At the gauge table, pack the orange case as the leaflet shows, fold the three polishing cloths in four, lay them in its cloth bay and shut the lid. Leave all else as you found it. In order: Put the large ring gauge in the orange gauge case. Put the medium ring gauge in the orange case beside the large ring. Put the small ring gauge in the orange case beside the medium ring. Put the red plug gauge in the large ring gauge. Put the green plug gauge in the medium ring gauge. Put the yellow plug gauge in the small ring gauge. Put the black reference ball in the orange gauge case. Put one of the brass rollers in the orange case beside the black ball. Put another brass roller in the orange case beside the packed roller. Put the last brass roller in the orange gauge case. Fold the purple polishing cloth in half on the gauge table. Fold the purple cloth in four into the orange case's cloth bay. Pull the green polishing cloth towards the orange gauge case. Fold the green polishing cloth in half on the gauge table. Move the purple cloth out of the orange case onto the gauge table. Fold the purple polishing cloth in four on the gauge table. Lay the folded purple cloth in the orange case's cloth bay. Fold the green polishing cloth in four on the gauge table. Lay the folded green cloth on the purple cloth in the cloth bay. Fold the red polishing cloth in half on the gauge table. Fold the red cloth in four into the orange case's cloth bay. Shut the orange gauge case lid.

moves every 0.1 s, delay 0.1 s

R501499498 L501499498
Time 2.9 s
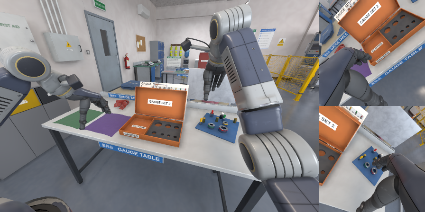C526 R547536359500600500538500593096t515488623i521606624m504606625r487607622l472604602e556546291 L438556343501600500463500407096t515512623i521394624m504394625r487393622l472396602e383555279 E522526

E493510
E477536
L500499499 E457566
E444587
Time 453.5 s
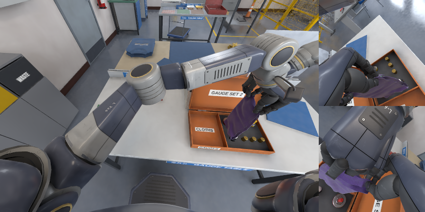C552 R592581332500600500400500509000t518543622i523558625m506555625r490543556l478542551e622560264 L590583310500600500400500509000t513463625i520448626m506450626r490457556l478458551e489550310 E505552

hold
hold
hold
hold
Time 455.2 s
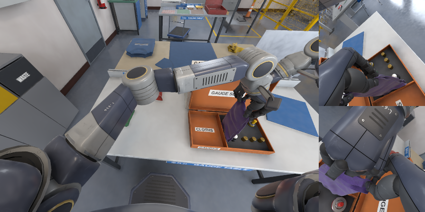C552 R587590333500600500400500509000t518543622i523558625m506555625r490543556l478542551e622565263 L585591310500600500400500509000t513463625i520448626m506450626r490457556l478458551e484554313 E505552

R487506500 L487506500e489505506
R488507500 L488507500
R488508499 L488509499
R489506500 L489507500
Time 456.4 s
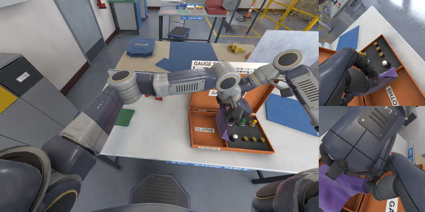C552 R573601334500600500400500509000t518543622i523558625m506555625r490543556l478542551e620572265 L571602312500600500400500509000t513463625i520448626m506450626r490457556l478458551e468563320 E505552

R489508500 L489508500e489501503
R489508499 L490508500e491505502
R489508499 L490508500
R490508500 L489508499
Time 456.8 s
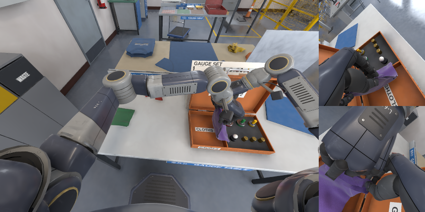C552 R569605334500600500400500509000t518543622i523558625m506555625r490543556l478542551e619574265 L567605312500600500400500509000t513463625i520448626m506450626r490457556l478458551e465563321 E505552

R490508500 L489508499
R489507499 L489508500
R489508499 L489509500
R489508500 L489508499
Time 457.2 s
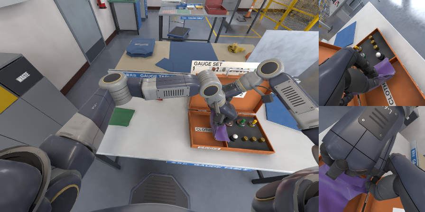C552 R565609334500600500400500509000t518543622i523558625m506555625r490543556l478542551e618576266 L563610312500600500400500509000t513463625i520448626m506450626r490457556l478458551e461566322 E505552

R489508500 L489508499
R489508499 L489508500
R489508499 L489508500
R489507500 L490508499
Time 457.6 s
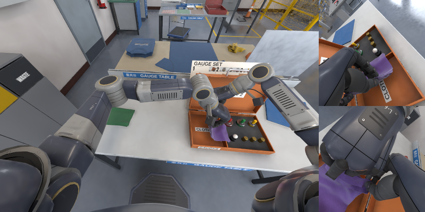C552 R561613334500600500400500509000t518543622i523558625m506555625r490543556l478542551e617579267 L558613312500600500400500509000t513463625i520448626m506450626r490457556l478458551e456569322 E505552

R489507500e498501504 L489508499
R489508499 L489508500
R489508499 L489507500
R489508500 L489507500e490502500
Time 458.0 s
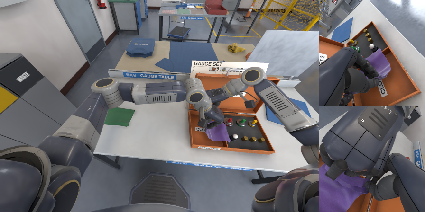C552 R556616335500600500400500509000t518543622i523558625m506555625r490543556l478542551e616580269 L554617313500600500400500509000t513463625i520448626m506450626r490457556l478458551e452571322 E505552

R490507500 L489508500
R490507499 L489508500
R489507500 L489508500
R488507500 L489507499
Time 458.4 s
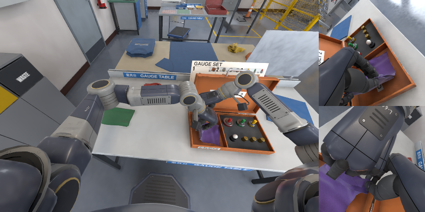C552 R552620335500600500400500509000t518543622i523558625m506555625r490543556l478542551e615582270 L550621313500600500400500509000t513463625i520448626m506450626r490457556l478458551e447573322 E505552

R489508499 L489507499
R489508499 L489508499
R490506500 L490507500
R491505500 L491506500
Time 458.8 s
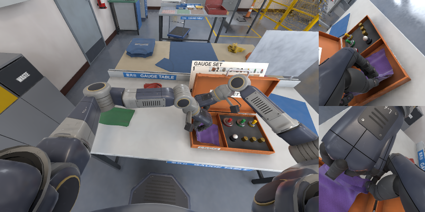C552 R547624335500600500400500509000t518543622i523558625m506555625r490543556l478542551e613584271 L545625313500600500400500509000t513463625i520448626m506450626r490457556l478458551e443576321 E505552

R494504500 L493504500
R495503499 L495502499
L497501499
hold
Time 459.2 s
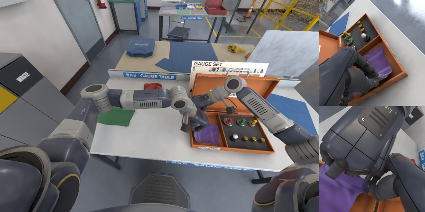C552 R545626335500600500400500509000t518543622i523558625m506555625r490543556l478542551e612586272 L543626313500600500400500509000t513463625i520448626m506450626r490457556l478458551e440577321 E505552

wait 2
R498499499
R496499500 L498500499
R494500500500499500500e499496505 L497500499
R493500500e499496506 L497500500
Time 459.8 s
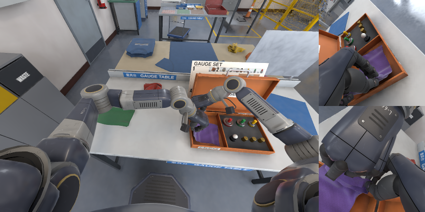C552 R544626335500600500400500509000t518543622i523558625m506555625r490543556l478542551e612586273 L543627313500600500400500509000t513463625i520448626m506450626r490457556l478458551e439578321 E505552

R493500500e498499505 L497500500
R494499500e498500504 L497500500
R496499499e498500503
R497499499 L498500498
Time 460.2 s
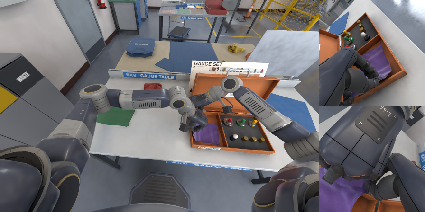C552 R542626336500600500400500508000t518543622i523558625m506555625r490543556l478542551e612584274 L542627314500600500400500509000t513463625i520448626m506450626r490457556l478458551e439578320 E505552

hold
L499499499
hold
hold
R502500499 L501500499
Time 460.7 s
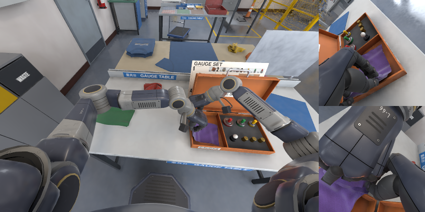C552 R541626336500600500400500508000t518543622i523558625m506555625r490543556l478542551e612585275 L542627314500600500400500509000t513463625i520448626m506450626r490457556l478458551e438578320 E505552

R505501498 L504500498e505498501
R508501497 L507501498e508496502
R511501497500501499500 L509501498e510499501
R511502497 L510501497e510502500
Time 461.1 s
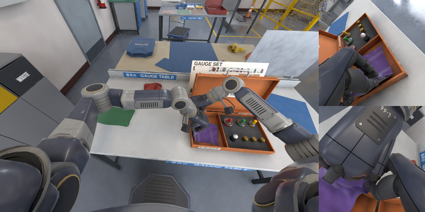C552 R544626335500600500400500509000t518543622i523558625m506555625r490543556l478542551e612585273 L544627313500600500400500509000t513463625i520448626m506450626r490457556l478458551e440577321 E505552

R511502497 L509502497e510501500
R511503497 L509502498501501500500
R510503497500501500500 L509502498
R510503498 L509502497
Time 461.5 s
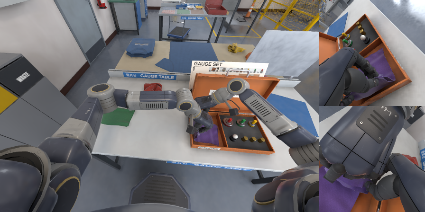C552 R550628334500600500400500510000t518543622i523558625m506555625r490543556l478542551e614585270 L549629313499600501401499510000t513463625i520448626m506450626r490457556l478458551e445577321 E505552

R510502497500501500500 L508503497500500499500
R510503497 L508503497500501499500
R510503497500501500500 L508503497
R510504497500502499500 L509503497500501500500
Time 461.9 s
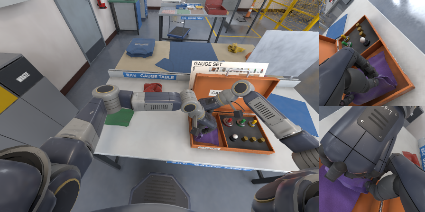C552 R555629334500600500401500511000t518543622i523558625m506555625r490543556l478542551e615587266 L553630312500600500401500511000t513463625i520448626m506450626r490457556l478458551e449578321 E505552

R510504497 L509504497500502500500
R510504497500501500500 L508505497
R510505497500502500500 L507505497500502499500
R509505497 L507504497
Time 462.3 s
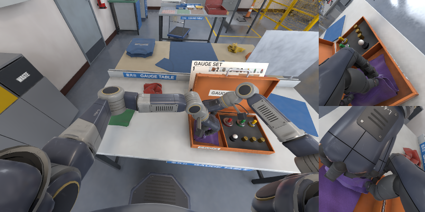C552 R559632333500600500401500514000t518543622i523558625m506555625r490543556l478542551e615588263 L557632311500600500401500513000t513463625i520448626m506450626r490457556l478458551e453579320 E505552

R509505497500501500500e502500494 L508504497500502500500
R510505496500501500500e502500493 L508504497
R510505497500502500500e502501494 L508505497
R509505497 L508505497501501500500
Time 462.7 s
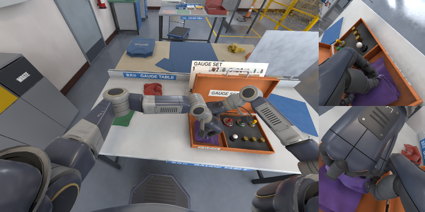C552 R564634331500600500401500516000t518543622i523558625m506555625r490543556l478542551e616589260 L561635310500600500401500516000t513463625i520448626m506450626r490457556l478458551e457580319 E505552

R509505497 L507504497e509500498
R507505497500501499500 L506504498e508500498
R506505497 L506504497500501499500e507501498
R504503498 L504503498
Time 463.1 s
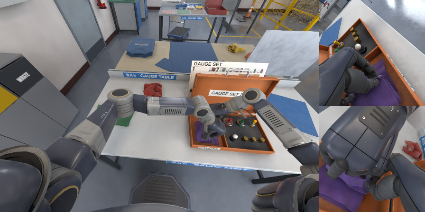C552 R568637331501600500402501518000t518543622i523558625m506555625r490543556l478542551e617590256 L565637309500600501402500517000t513463625i520448626m506450626r490457556l478458551e462581318 E505552

R503502498 L502501499
hold
hold
L499499499
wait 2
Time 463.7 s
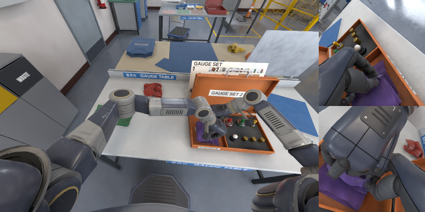C552 R569638330501600500402501518000t518543622i523558625m506555625r490543556l478542551e617590256 L566638309500600501402500518000t513463625i520448626m506450626r490457556l478458551e463581318 E505552

hold
R500499499500500499500 L500499499499500498500
R501498499500500496500 L501499498499500496500
R502498499499500494500 L501499498499500494500
R502498498499500493500 L502499498499500493500
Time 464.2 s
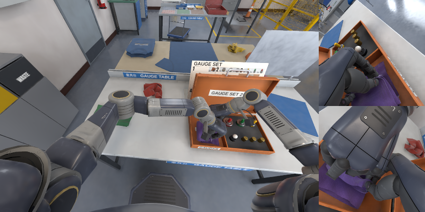C552 R570638330505600499402505518000t518543622i523558625m506555625r490543556l478542551e617589256 L566638308504600500402504518000t513463625i520448626m506450626r490457556l478458551e462582318 E505552

R502499498499500492500 L502499498498500492500i499515493
R503499498499500492500 L502499498498500492500
R503499498499500492500 L502500498498500492500
R502499499498500492500 L502500498499500492500i501515494
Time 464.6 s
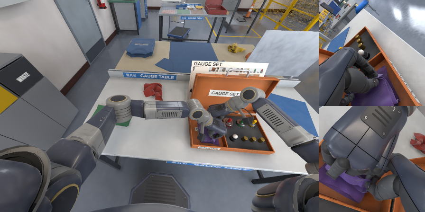C552 R572637330516599498403516517000t518543622i523558625m506555625r490543556l478542551e618586258 L568638308516599497403516517000t513463625i519448626m506450626r490457556l478458551e458587317 E505552

R502499499498500492500 L502499498499500492500
R502499498499501492500 L502499499498500492500
R502501498499500491500 L502501499498500491500i496512495
R502502499498500490500 L502502498499500490500e492515493
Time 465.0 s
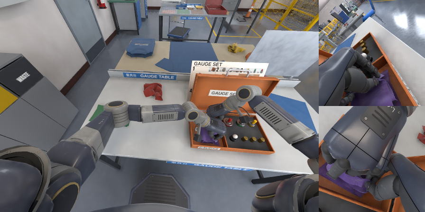C552 R574637329528596495406529517000t517543622i523558625m506555625r490543556l478542551e618582261 L570638308528596494406529517000t514462625i525453624m506450625r490457556l478458551e455593314 E505552

R502502499498500491500e500489511 L502502498499500491500
R501503498499500492500 L502503498499500492500
R501504498500500495500 L501504499499500495500
R499505499 L499505499499500498500
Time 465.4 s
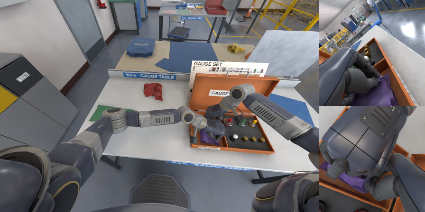C552 R576639329540591493410541516000t517543622i523558625m506555625r490543556l478542551e618578265 L572639307540591493410541516000t513462625i523453625m506451625r490457556l478458551e452600310 E505552

R498505499 L498505499
R497505499500500501500 L497506499
R496505500500500502500 L496506499501500502500
R496505500500500502500 L496505500501500503500
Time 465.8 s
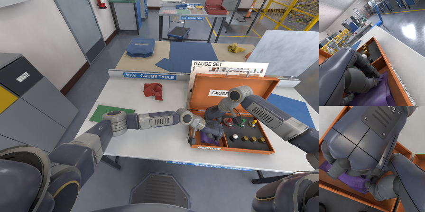C552 R575641329540591493410540516000t517543622i523558625m506555625r490543556l478542551e618579266 L571642307540591492410541516000t513462625i523453625m506451625r490457556l478458551e451602309 E505552

R496504499501500502500 L496503500501500503500
R497503499501500502500 L497503499
L498502499500500502500
R499500500500500501500 L498502499500500501500
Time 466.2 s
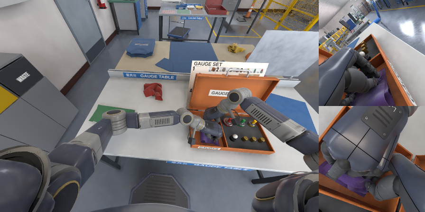C552 R574643329537593494409538517000t517543622i523558625m506555625r490543556l478542551e617581265 L570643307537593493409538516000t513462625i523452625m506451625r490457556l478458551e451601309 E505552

hold
hold
R500498499 L499499498t505470487i497510495
R500497499t500511496i499492497m500495497r500499502l500499501 L499498498t504478491i498504497m499506495r500501502l500501501
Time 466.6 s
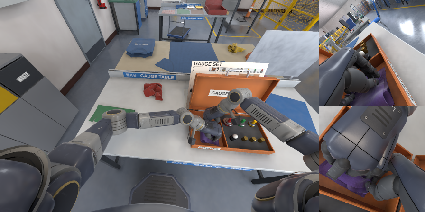C552 R574643329536593494408537516000t517543622i523558625m506555625r490543556l478542551e617582265 L570643308537593493409537516000t513462625i523452625m506451625r490457556l478458551e451601310 E505552

R499497499t498497500i500500499m501503499r500499504l501498505 L499498499t502495497i500492501m500494499r500504504l500501503
Rt498488502i501506500m501509500r500497507l500499506 Lt501508499i501484502m500486500r500502508l501503506
Rt497485502i500507500m501510500r500498508l501498507 Lt501511500i500486501m501486501r500501507l501502507
Rt498485503m500509502 Lt500513501i499488500m501488501r500500505
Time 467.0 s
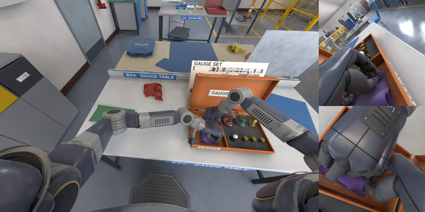C552 R574643329536593494408537516009t516537623i524560625m506560624r490541561l478540556e617581265 L570643307536593493409537516006t515463624i524442626m506442625r490460562l478461555e451601310 E505552

Rt499494501m500503501l501499503 Lt500506500i499495499m500496500
Rt500499500 Lt500501500i500499500r500500502
Rr500500501 Li500501500r500500501
Rm500499500 Li500501500m500501500
Rt500501500
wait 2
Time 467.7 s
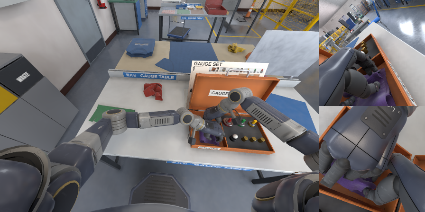C552 R574643329536593494408537516021t515529624i523565625m506565625r490540566l479539560e618581265 L570643307537593493409537516021t515471624i524436625m506435625r490460566l479461559e451601310 E505552

R498491500500500502500t500495500i500505500m500505500 L497492499501500502500t500505500i500495500m500495500
R496483501501500505500 L496483499501500505500
R495476502502500509500 L495475500502500509500
R494471504502500512500e503497496 L493471500503500512500i500498500e510463519
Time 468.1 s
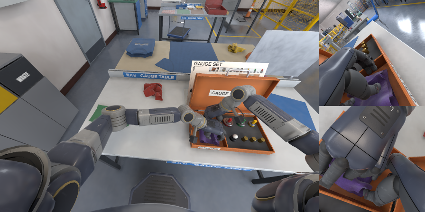C552 R573638330531595494407532517029t515525624i523569625m506569625r490540566l479539560e618581264 L569638307531595494407532517029t515475624i524431625m506431625r490460566l479461559e451597312 E505552

R493471504502500513500e502498496 L493471500503500514500e512459518
R492475504502500513500e500503497 L492475500502500513500
R490483504502500510500e499504500 L489482501501500510500
R486491504501500506500 L485490502501500507500
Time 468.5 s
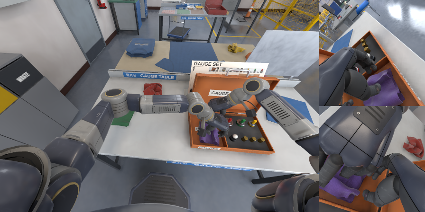C552 R569627332512599498402512518031t515524624i523570625m507570625r490540566l479539560e618581262 L565627308513599498402513517031t515476624i524430625m506430625r490460566l479461559e456581319 E505552

R480495504501500504500 L480495503501500504500
R476496505501500503500 L476497504501500503500
R472497505501500503500 L473497505500500503500
R470497505500500503500e493501515 L470497505500500503500
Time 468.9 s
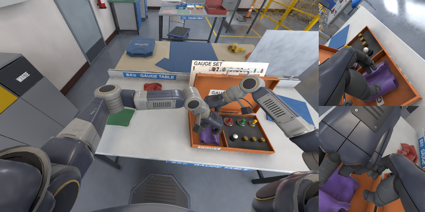C552 R560624334506600499402506518031t515524624i523570625m507570625r490540566l479539560e617582265 L556625310506600499402506517031t515476624i524430625m506430625r490460566l479461559e451578321 E505552

R467497506500500502500e492499518 L467497505501500503500
R465498506501500502500e490501519 L465498506
R463498506501500502500e489502520 L463499507500500502500
R462498507e487501522 L462499507e468499495
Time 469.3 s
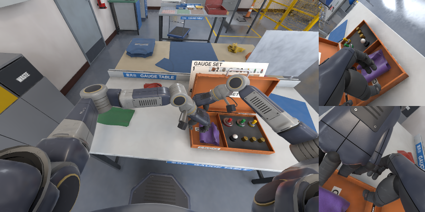C552 R546624337502600499402502518031t515524624i523570625m507570625r490540566l479539560e614583272 L541624313503600500402503517031t515476624i524430625m506430625r490460566l479461559e439578321 E505552

R462499507501500501500e486500523 L462498506500501502500e467498493
R463499507e485499522 L462498506e468500491
R464499506500501501500e484499522 L464499506500500501500e469502489
R465499506e483498522 L466500507e471502488
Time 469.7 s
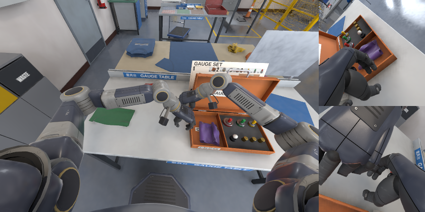C552 R527624341501600500402501518031t515524624i523570625m506570625r490540566l479539560e606583284 L523623317501600500402501518031t515476624i524430625m506430625r490460566l479461559e421578316 E505552

R467499506e482498521 L467500506
R469500506e481498520 L468500506
R469500506e481498519 L468501506
R469501506e479498519 L469502506
